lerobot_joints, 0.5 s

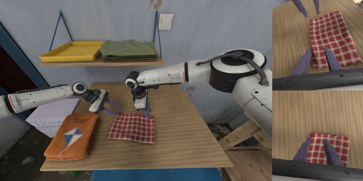R joints 100 3 -118 75 -79 86 -14, 484 -79 922, -1 -35 -94, -99 14 -4, 44. L joints 80 47 -98 87 125 -50 -80, 504 105 913, 2 -68 -73, -98 13 -15, 44. Torso joints 405. Base. Head 0 40. Camera 155 0 1384, 77 0 -64, 0 -100 0
{"right_j1.pos": 100.2, "right_j2.pos": 2.5, "right_j3.pos": -117.7, "right_j4.pos": 74.9, "right_j5.pos": -79.0, "right_j6.pos": 86.1, "right_j7.pos": -13.6, "right_grip.pos": 34, "left_j1.pos": 79.9, "left_j2.pos": 47.4, "left_j3.pos": -98.4, "left_j4.pos": 87.4, "left_j5.pos": 124.7, "left_j6.pos": -49.5, "left_j7.pos": -80.4, "left_grip.pos": 35, "t1.pos": 405.0, "forward.pos": 0.0, "left.pos": 0.0, "turn_left.pos": 0.0, "pan.pos": -0.1, "tilt.pos": 40.1}

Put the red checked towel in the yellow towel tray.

{"right_j1.pos": 97.2, "right_j2.pos": -1.0, "right_j3.pos": -119.7, "right_j4.pos": 70.1, "right_j5.pos": -81.2, "right_j6.pos": 85.6, "right_j7.pos": -14.1, "right_grip.pos": 37, "left_j1.pos": 79.1, "left_j2.pos": 42.6, "left_j3.pos": -98.5, "left_j4.pos": 80.0, "left_j5.pos": 125.3, "left_j6.pos": -53.3, "left_j7.pos": -80.5, "left_grip.pos": 35, "t1.pos": 405.0, "forward.pos": 0.0, "left.pos": 0.0, "turn_left.pos": 0.0, "pan.pos": 0.0, "tilt.pos": 40.1}
